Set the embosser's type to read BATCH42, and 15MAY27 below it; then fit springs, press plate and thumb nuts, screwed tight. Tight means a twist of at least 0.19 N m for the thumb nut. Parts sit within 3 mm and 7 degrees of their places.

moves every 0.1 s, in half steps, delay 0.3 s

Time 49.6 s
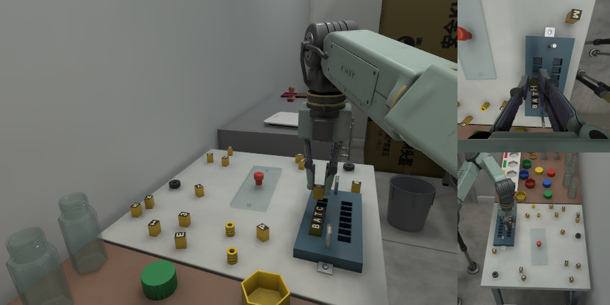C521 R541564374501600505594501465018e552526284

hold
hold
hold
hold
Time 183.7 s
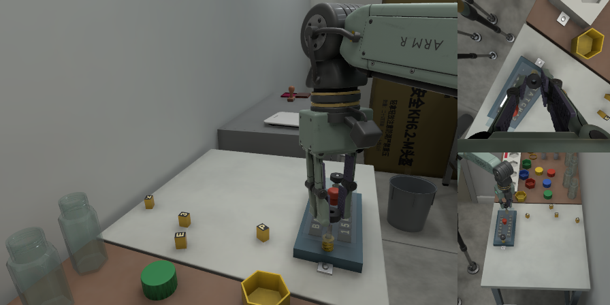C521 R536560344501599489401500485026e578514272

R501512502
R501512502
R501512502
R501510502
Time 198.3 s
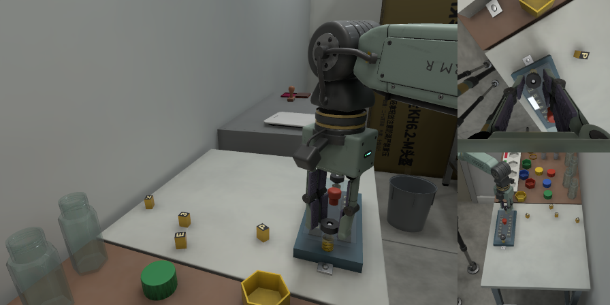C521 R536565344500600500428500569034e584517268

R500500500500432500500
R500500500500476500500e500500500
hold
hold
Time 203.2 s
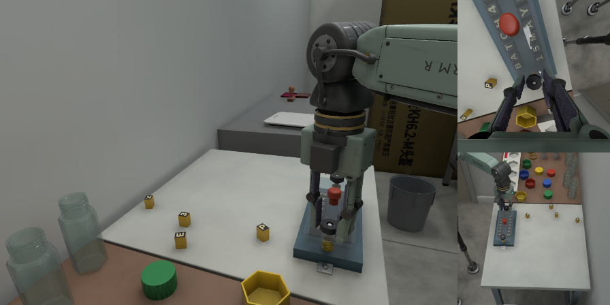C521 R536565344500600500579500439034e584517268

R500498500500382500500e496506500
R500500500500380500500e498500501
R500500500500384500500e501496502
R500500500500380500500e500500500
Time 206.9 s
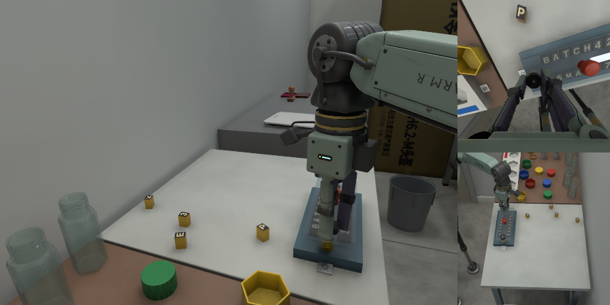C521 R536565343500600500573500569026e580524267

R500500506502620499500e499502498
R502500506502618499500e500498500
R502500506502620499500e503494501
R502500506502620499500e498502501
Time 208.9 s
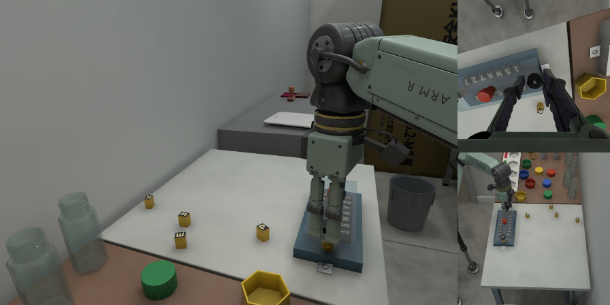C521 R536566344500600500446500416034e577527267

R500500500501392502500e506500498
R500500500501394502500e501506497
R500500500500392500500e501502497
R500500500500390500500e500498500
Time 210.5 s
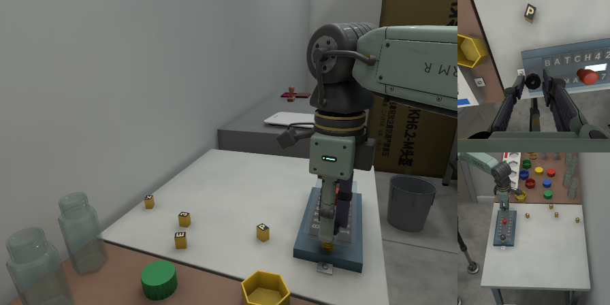C521 R536566344500600500544500590034e584517268

R501500502500498500500
hold
hold
hold
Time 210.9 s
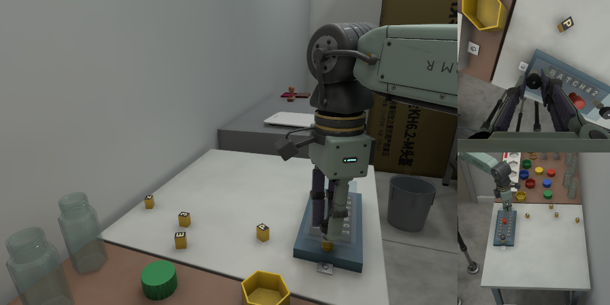C521 R536566343500600500496500600026e585516268

hold
R501500504500544500500
R501500504500586500500
R501500504500602500500e474540495
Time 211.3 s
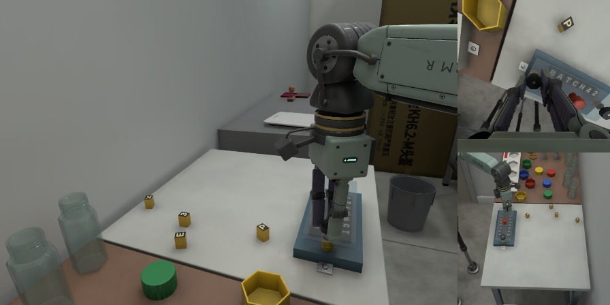C521 R536566343500600500496500600026e585516268

R501500504502602499500e484526498
R501500504502604499500e496508500
R501500504500604500500e503494501
R501500504500604500500e498500501
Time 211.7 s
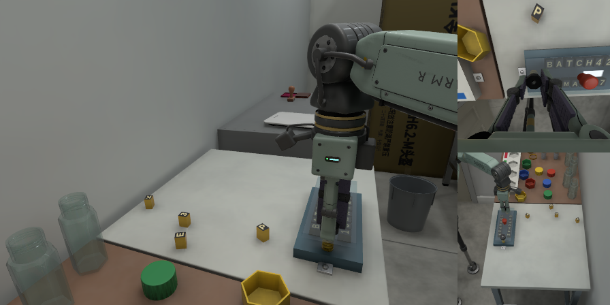C521 R536566343500600500553500585026e581522267

R501500504500604500500e498500501
R501500504500604500500e496504500
R501500504500604500500e496506500
R501500504501606497500e498500501
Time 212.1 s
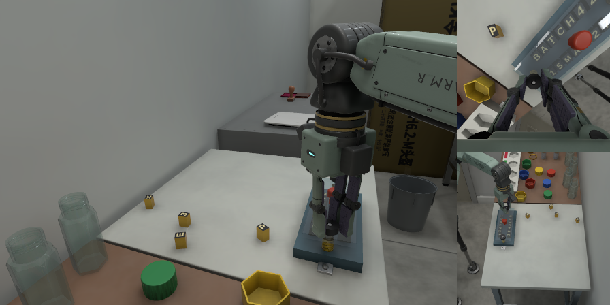C521 R536566343500600500597500524026e580523267

R501500504501604497500e494502502
R501500502500588500500e498500501
R501500502500568500500e501494502
R501500502500562500500e498502501
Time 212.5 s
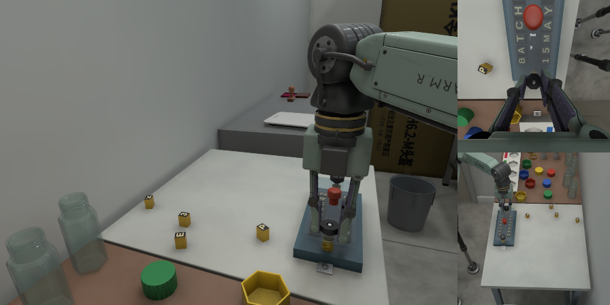C521 R536566343500600500587500450026e580524267

R501500504500558500500e503490503
R501500502500544500500e505488502
R500500500500496500500e499504498
hold
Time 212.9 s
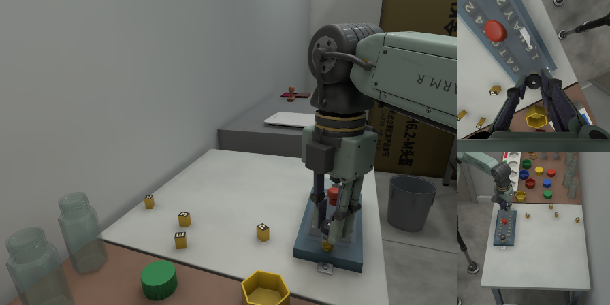C521 R536566343500600500552500415026e580524267

hold
hold
hold
R500500500500504500500
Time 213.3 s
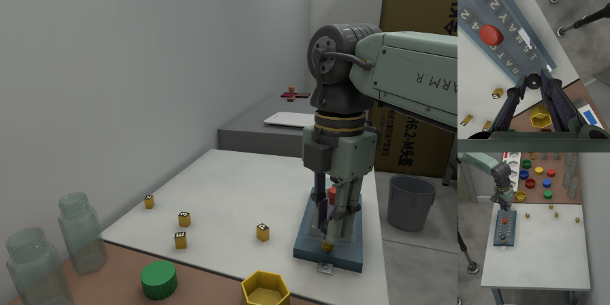C521 R536566343500600500549500413026e580523267

R500500500500510500500
R500500500500514500500
R500500500500514500500
R500500500500510500500
R500500500500506500500
hold
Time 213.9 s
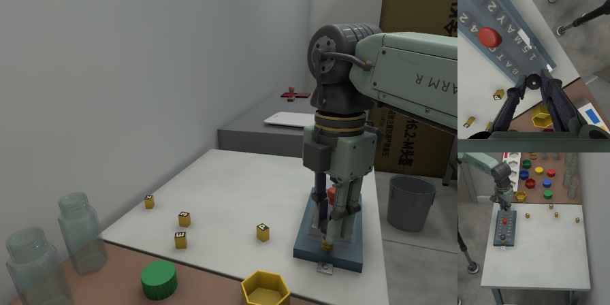C521 R536566343500600500545500410026e580524267

hold
R500500500500508500500e504494500
R500500500500514500500e507488502
R500500500500516500500e509486501
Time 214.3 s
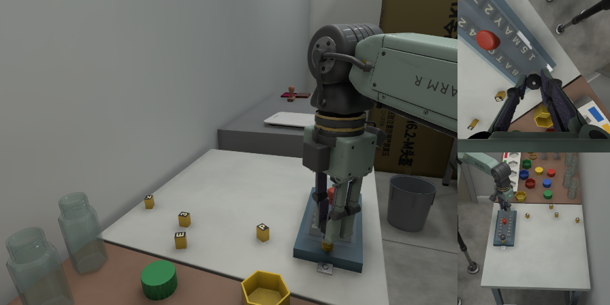C521 R536566343500600500541500409026e579525267

R500500500500516500500e507488502
hold
hold
hold
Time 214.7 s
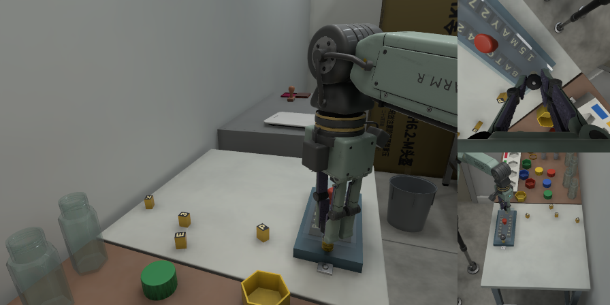C521 R536566343500600500534500406026e581523267

R500500500500510500500
R500500500500516500500
R498500501500520500500
R500500500500518500500
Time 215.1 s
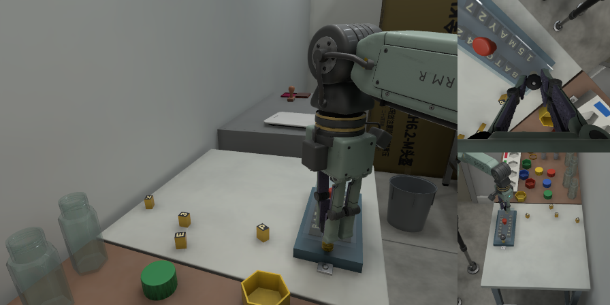C521 R536566343500600500531500405026e581522267

R500500500500512500500
hold
hold
R500500500500502500510
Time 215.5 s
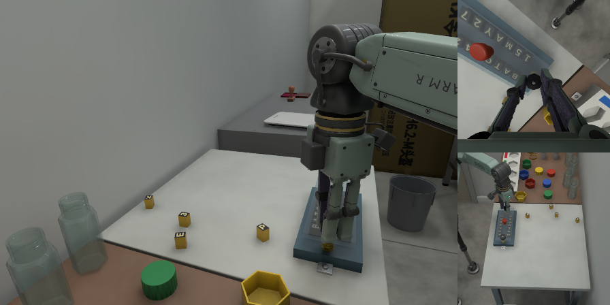C521 R536566343500600500520500402026e580524267

R500500500500502500509
hold
hold
R500498500
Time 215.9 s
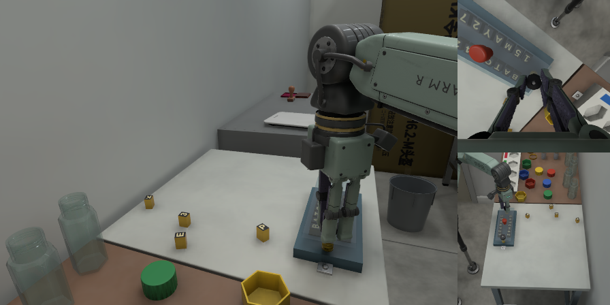C521 R536566343500600500518500402026e580524267

R500488500
R500474500500500500525
R500458500
R500444500e504468509
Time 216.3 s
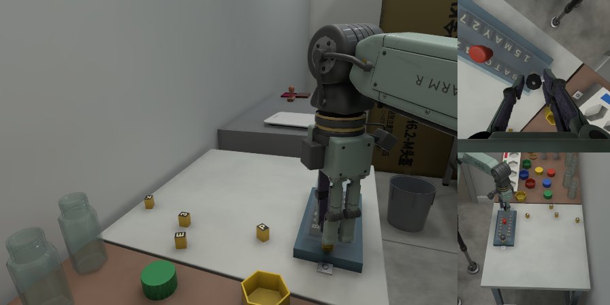C521 R536566343500600500517500401035e580524267

R500430500e503460514
R500424500e501462514
R498436501e499470513
R498450501
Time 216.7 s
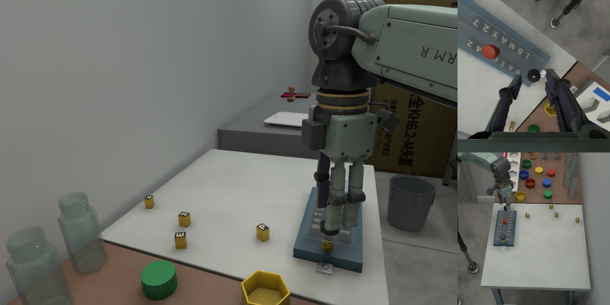C521 R536557343500600500517500401049e580520268

R500470500e491494506
R501484502e486506503
R500494500e490506502
hold
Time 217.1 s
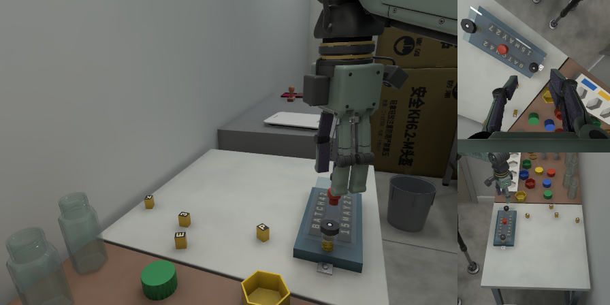C521 R536543343500600500517500401060e580513271

hold
hold
hold
hold
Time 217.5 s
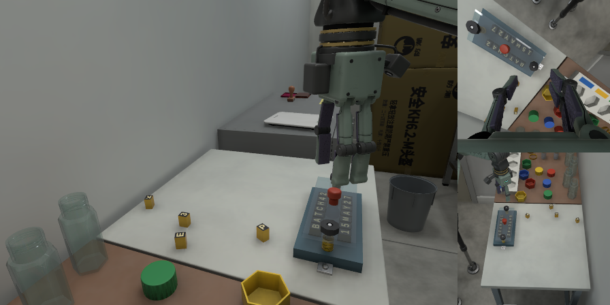C521 R536541343500600500517500401060e578514271

hold
hold
hold
hold
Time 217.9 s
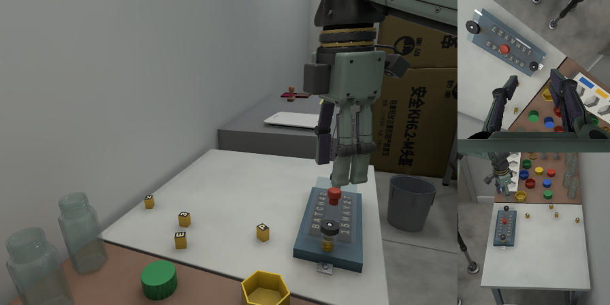C521 R536541343500600500517500401060e578514271

hold
hold
hold
hold
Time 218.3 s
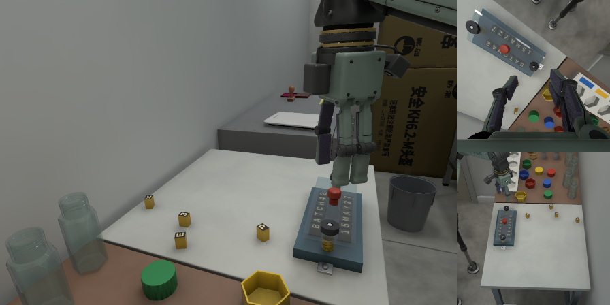C521 R536541343500600500517500401060e578514271

done
